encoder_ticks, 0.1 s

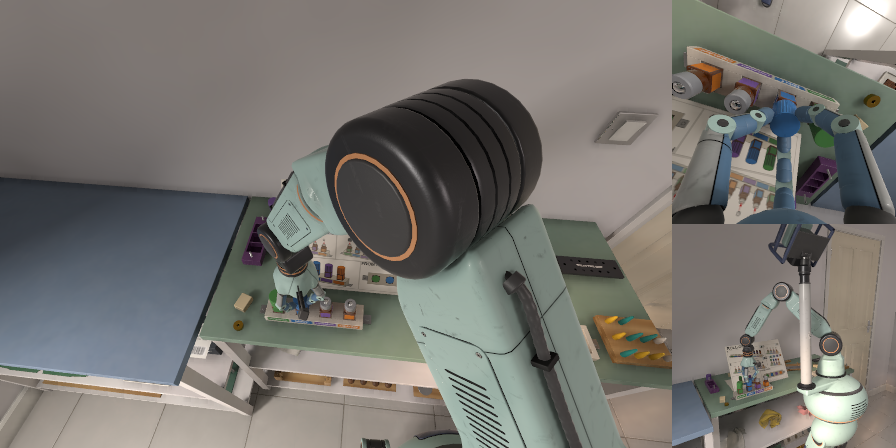R joints -44 36 109 -6 32 -32, 331 334 903, -1 0 -100, 15 99 -1, 29, tips 0 -21 146, 20 11 146, -19 11 146. Torso joints 316. Base. Camera 44 218 1562, 62 7 -78, 11 -99 0
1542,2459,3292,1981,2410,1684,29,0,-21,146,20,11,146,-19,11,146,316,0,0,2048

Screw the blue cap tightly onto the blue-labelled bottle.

1539,2461,3289,1980,2416,1996,14,0,-10,141,2,1,137,-4,3,138,316,0,0,2048
